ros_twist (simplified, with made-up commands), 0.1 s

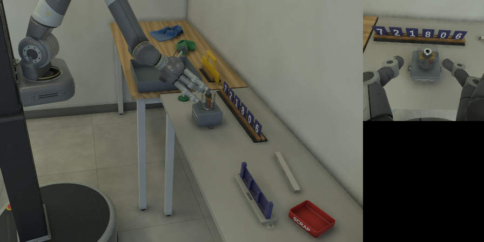R 639 -188 178, 81 -14 -57, -17 -99 0, 79, tips 0 -53 176, 30 124 157, 0 50 178, -30 124 157. Base. Camera -16 -1429 829, 37 77 -51, 91 -41 4

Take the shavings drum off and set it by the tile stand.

twist: {linear: {x: 0.063, y: -0.032, z: -0.092}, angular: {x: 0.00, y: 0.00, z: 0.00}}
gripper: {position: 0.080}
thumb: {thumb_x: 0.000, thumb_y: 0.000, thumb_z: 0.000}
index: {index_x: 0.000, index_y: 0.000, index_z: 0.000}
middle: {middle_x: 0.000, middle_y: 0.000, middle_z: 0.000}
ring: {ring_x: 0.000, ring_y: 0.000, ring_z: 0.000}
cmd_vel: {linear: {x: 0.000, y: 0.000}, angular: {z: 0.00}}
